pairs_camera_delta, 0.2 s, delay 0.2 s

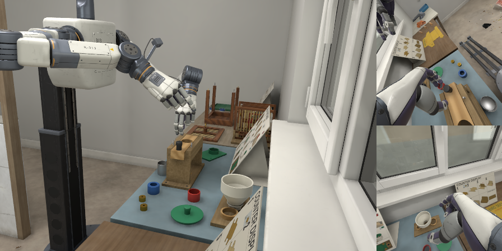R -14 -64 940, 50 63 59, 59 25 -77, 52, tips 15 1 124, 15 92 125, 6 43 74, -11 40 66, -21 39 59. L -27 14 1199, -4 93 36, 19 -35 92, 43, tips 15 -18 124, 24 -76 125, 6 -77 125, -10 -41 63, -22 -40 56. Base. Camera 585, 5 -96 -28

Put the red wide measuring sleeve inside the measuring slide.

R: position x=-1 y=+95 z=+51 rotation rx=-1.3 ry=-3.6 rz=+0.8 grip=-1 thumb thumb_x=+0 thumb_y=+0 thumb_z=+0 index index_x=+0 index_y=+0 index_z=+0 middle middle_x=+0 middle_y=+0 middle_z=+0 ring ring_x=+1 ring_y=+0 ring_z=+0 little little_x=+0 little_y=+0 little_z=-1 | L: position x=+42 y=-99 z=+47 rotation rx=-1.6 ry=-29.7 rz=+1.0 grip=-1 thumb thumb_x=+0 thumb_y=+1 thumb_z=+0 index index_x=+0 index_y=+0 index_z=+0 middle middle_x=+0 middle_y=+1 middle_z=+0 ring ring_x=+0 ring_y=+0 ring_z=+2 little little_x=+1 little_y=+0 little_z=+2 | base forward=+0 left=+0 turn_left=+0.0
